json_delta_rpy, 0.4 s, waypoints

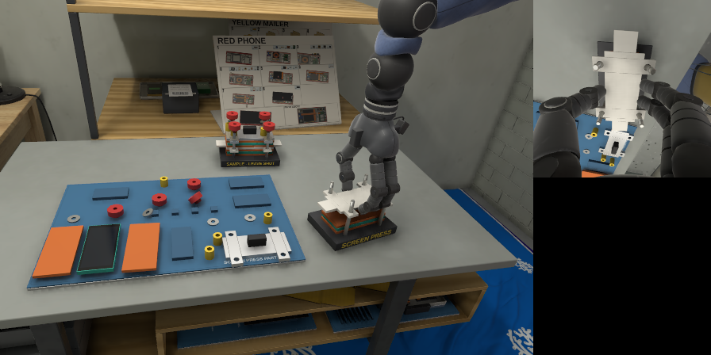R 569 -283 89, 1 0 -100, -98 18 -1, 53, tips 0 -38 176, 15 37 178, -15 37 178. Base. Camera 170 296 522, 66 -54 -52, -60 -80 7

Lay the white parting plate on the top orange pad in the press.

{"arm": {"position": {"x": 0.2, "y": -0.7, "z": -9.9}, "grip": 0.25, "thumb": {"thumb_x": 0.0, "thumb_y": 12.1, "thumb_z": -2.5}, "index": {"index_x": 0.0, "index_y": -8.8, "index_z": -1.6}, "middle": {"middle_x": 0.0, "middle_y": -10.0, "middle_z": -2.0}}}
